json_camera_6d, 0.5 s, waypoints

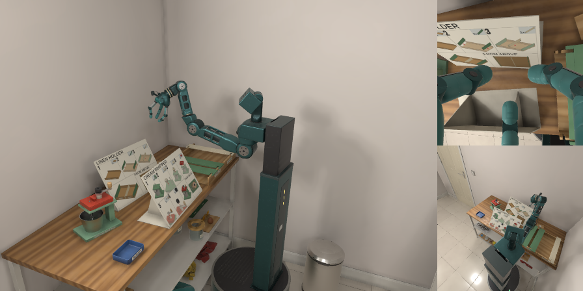R -379 -170 2011, -42 87 26, 79 21 58, 44, tips 0 -30 152, 26 15 153, -26 15 153. Base. Camera 1861, 2 -93 -37
{"arm": {"position": [-0.379, -0.170, 2.011], "rotation": [-0.448, -0.450, 0.772, 0.789, 0.206, 0.579], "gripper": 0.044, "thumb": [0.000, -0.030, 0.152], "index": [0.026, 0.015, 0.153], "middle": [-0.026, 0.015, 0.153]}, "base": [0.000, 0.000, 0.000]}

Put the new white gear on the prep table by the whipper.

{"arm": {"position": [-0.395, -0.144, 2.118], "rotation": [-0.312, -0.426, 0.849, 0.877, 0.214, 0.430], "gripper": 0.044, "thumb": [0.000, -0.030, 0.153], "index": [0.027, 0.015, 0.153], "middle": [-0.027, 0.015, 0.153]}, "base": [0.000, 0.000, 0.001]}
